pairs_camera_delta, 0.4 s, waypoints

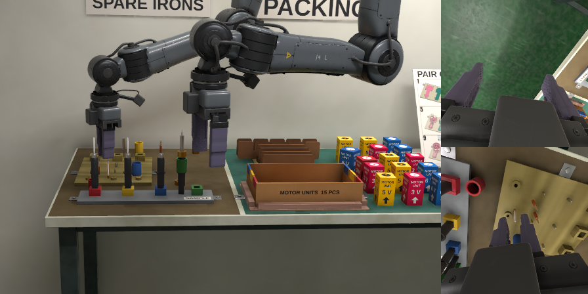R -291 13 1583, -3 96 27, -52 -25 82, 21. L -23 10 1159, -3 96 27, -33 -26 91, 94. Base. Camera 528, 3 -96 -27

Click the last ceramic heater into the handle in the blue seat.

R: position x=-1 y=+32 z=+8 rotation rx=+0.0 ry=+0.0 rz=+0.1 | L: position x=+0 y=+0 z=+0
